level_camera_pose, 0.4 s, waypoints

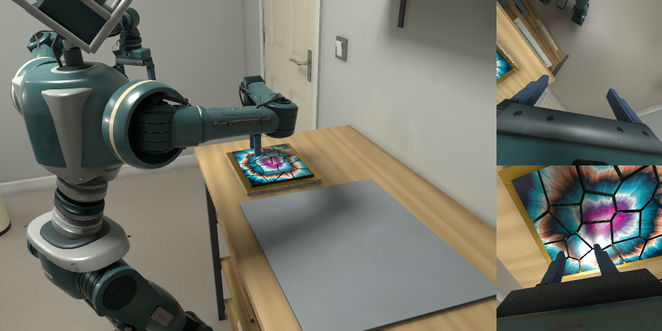R 0 562 1243, 0 100 0, 22 0 -97, 53. L -375 361 1330, 0 100 0, -89 0 46, 110. Base. Camera 619, -2 45 89, 100 4 0
R500641561500600500522500403053 L406590583500600500411500546110 B500500500

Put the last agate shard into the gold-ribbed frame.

R504629562500600500570500429105
